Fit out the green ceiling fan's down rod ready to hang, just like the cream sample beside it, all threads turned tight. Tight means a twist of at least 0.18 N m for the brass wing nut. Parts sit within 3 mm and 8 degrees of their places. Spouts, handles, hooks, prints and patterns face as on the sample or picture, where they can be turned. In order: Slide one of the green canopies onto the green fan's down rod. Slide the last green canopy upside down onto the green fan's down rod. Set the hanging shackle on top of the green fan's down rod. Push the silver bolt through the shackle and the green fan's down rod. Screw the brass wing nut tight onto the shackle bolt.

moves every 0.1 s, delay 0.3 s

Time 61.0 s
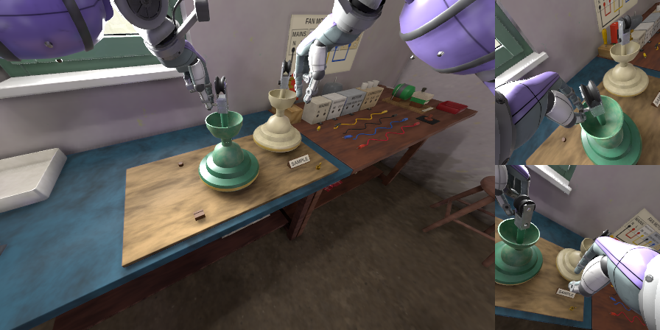C542 R532532344500600500474500596009t515530624i515564625m506544574r490540566e598522294 L476540351520598501505500400000t517464625i521443626m507455562r490457556e419500268

L506500500
L499500499i494521490
hold
hold
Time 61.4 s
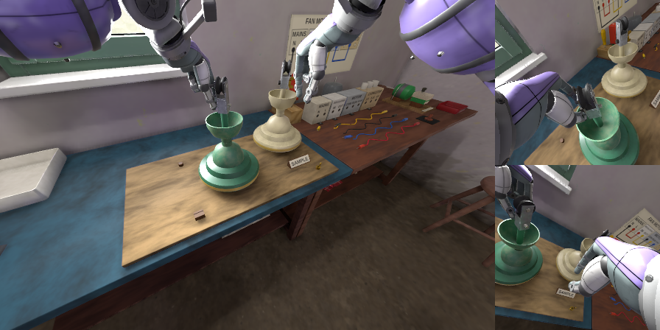C542 R532532344500600500474500596009t515530624i515564625m506544574r490540566e598522293 L478540351520598501505500400000t519464624i527443626m507455562r490457556e420499269

Lt505481493i503518492
hold
hold
hold
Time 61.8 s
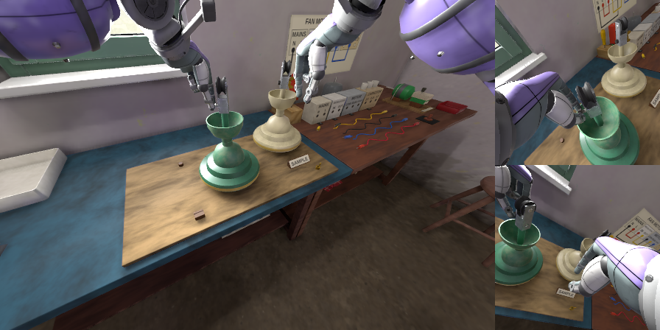C542 R532532344500600500474500596009t515530624i515564625m506544574r490540566e598522294 L478540351520598501505500400000t516465624i516443625m507455562r490457556e420500269

L499500500500501499500
L500500500
L503500500
L505500500500501500500
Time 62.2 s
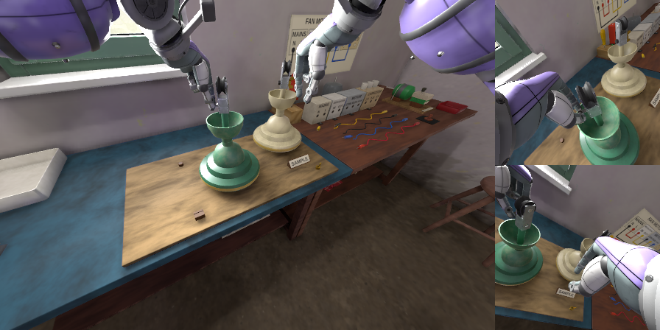C542 R532532344500600500474500596009t515530624i515564625m506544574r490540566e598522294 L478540351521598501504500400001t516465624i516443625m507455562r490457556e419500269

L506500500
L505500500
hold
hold
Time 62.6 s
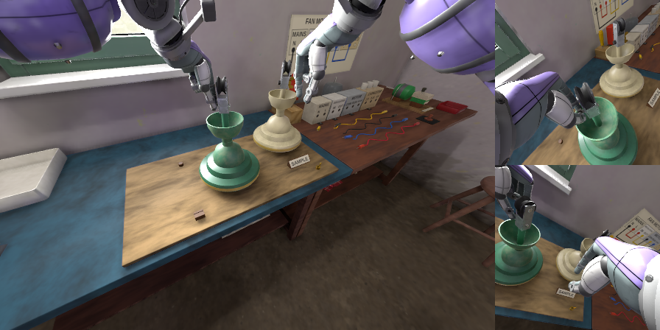C542 R532532344500600500474500596009t515530624i515564625m506544574r490540566e598522294 L479540351521598500502500400001t516465624i516443625m507455562r490457556e420500270

R504506502500500499500t500501500i500499500
R509513504501499498500t500505499i500495499 Lt503481493i503518493
R515523508501498497500t502518494i503483494m500500498r500501498
R520532510501498497500t500503499i500496499m500500501r500501500
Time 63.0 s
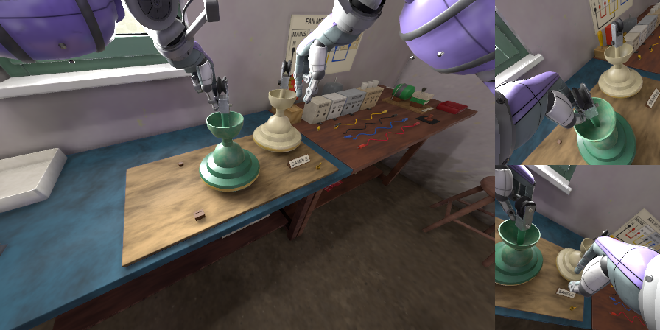C542 R533533344501600500474500596009t515530624i515564625m506544574r490540566e598522293 L480540351521598501503500400001t516465624i516443625m507455562r490457556e420500270

R523536512502498496500t501513495i502487495m500500498r500501498
R525538513502498495500t499492503i498508503m500500501r500500501
R525539512501498495500t500502500i500498500m500500499r500500499
R525540512502498495500t499492503i498509503m500500502r500499501
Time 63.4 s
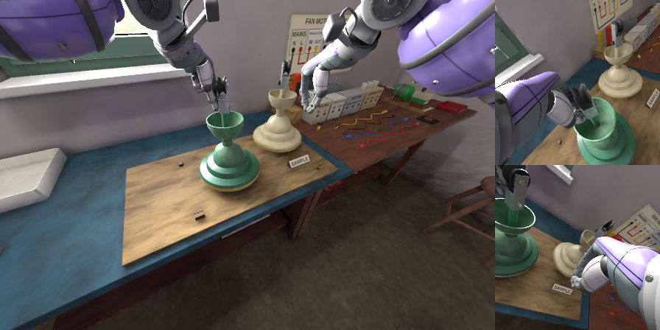C542 R542548349507600503470499596000t516541621i517552622m506543573r490541565e604528288 L480540351521598501503500400000t516464624i516443625m507455562r490457556e420500270

R524539512502498495500m500500501
R524541512502497495500i499506502
R524541512502497495500
R522540511502498495500
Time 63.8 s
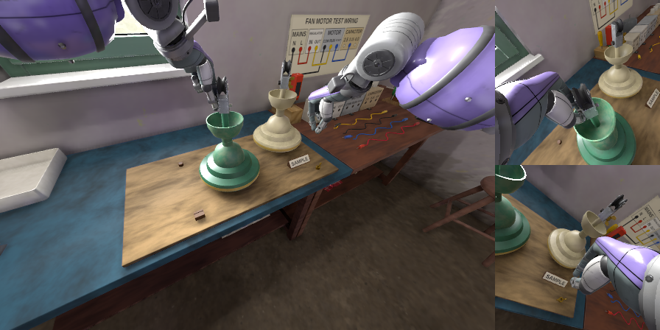C542 R552563354513599505468500595002t515535624i516559625m506544574r490540566e610533282 L480540351521598501503500400000t516464624i516443625m507455562r490457556e420500270

R520538510502498496500
R516535508501498496500
R510524505501499497500
R505514503
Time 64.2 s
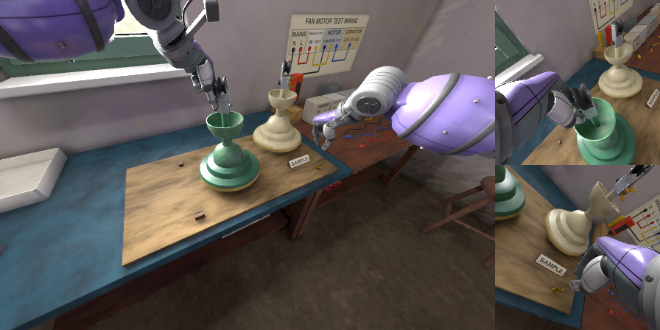C542 R562580359520598508464500593005t515532624i515561626m506544574r490540566e613537278 L480540351521598501503500400000t516464624i516443625m507455562r490457556e420500270

R503506501
R501502500
hold
hold
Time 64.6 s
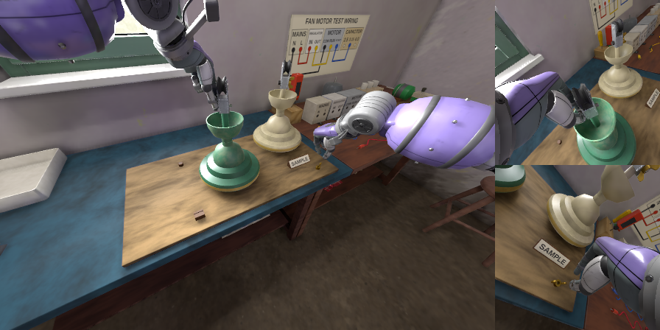C542 R565587361522597509463500593005t515532624i515561626m506544574r490540566e613539278 L480540351521598501503500400000t516464624i516443625m507455562r490457556e420500270

R500504500
R501510500 Lt502481493
R502515501
R502518501501499500500
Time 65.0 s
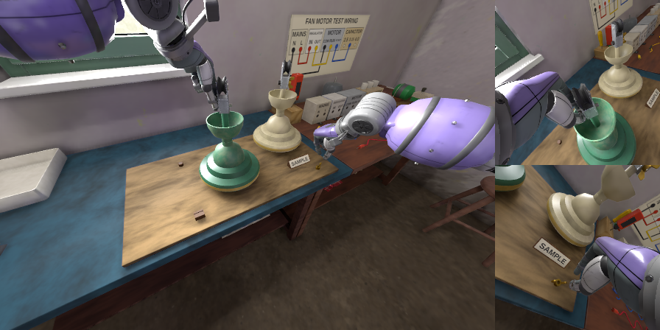C542 R565588361522597509463500593005t515532624i515561626m506544574r490540566e613539278 L480540351521598501503500400000t516464624i516443625m507455562r490457556e420500270

R501516501e500500500
R501512500
R501507501
R501505500
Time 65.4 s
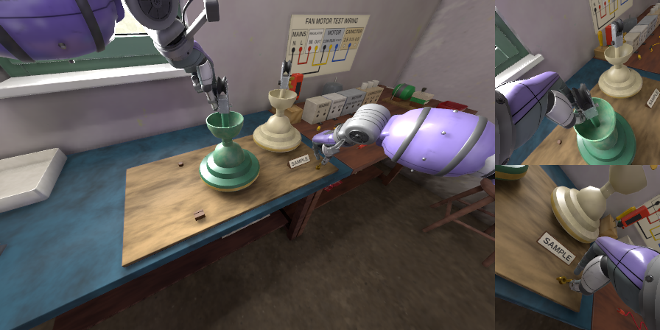C542 R565595361522597510462500593005t515532624i515561626m506544574r490540566e613540277 L480540351521598501503500400000t515464624i516443625m507455562r490457556e420500270

hold
hold
Rt500503500i500496500
Rt501505500i501494500
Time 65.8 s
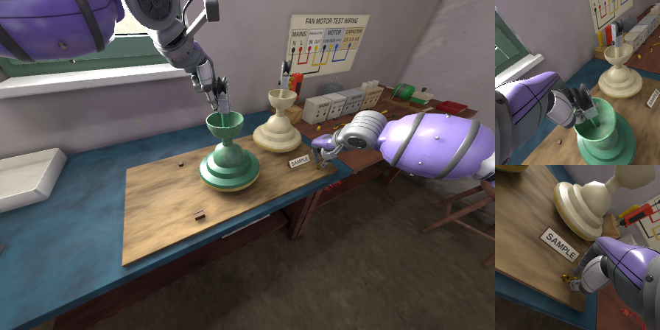C542 R566597361522597510462499593005t515532624i515561626m506544574r490540566e613540277 L480540351521598501503500400000t515464624i516443625m507455562r490457556e420500270

Ri501494500
Rt500505500i501493500
Rt500504500i501494499
Rt500504500
Rt501505498i501494498
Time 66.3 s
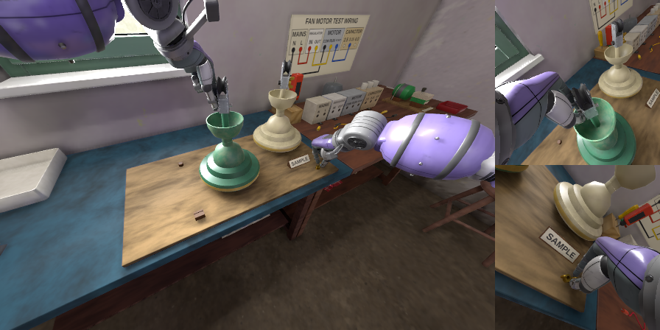C542 R566597361522597510462499593000t515537624i516556626m506544574r490540566e613540277 L480540351521598501503500400000t515464624i516443625m507455562r490457556e420500270

Rt501513495i502486495m500500497r500501498
Rt502521491i504479490r500500497
Rt502521490i504478489m500500497
R500499500t502522490i504477489m500500497r500500497
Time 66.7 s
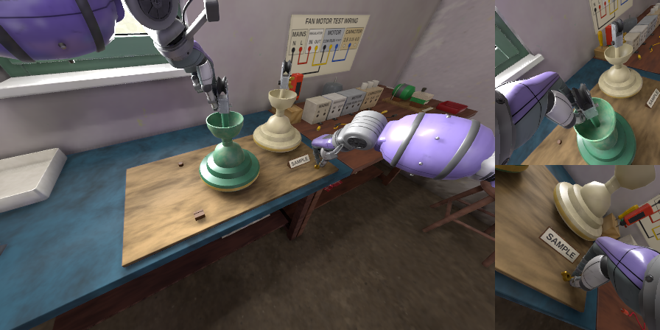C542 R566597361522597510462499593000t515538625i517553626m506544574r490540566e613540277 L480540351521598501503500400000t515464624i516443625m507455562r490457556e420500270

R500495500t502521491m500500497r500500497
R499490500499501502500m500500497
R496483499498502506500m500500497r500501497
R492477499498502510500
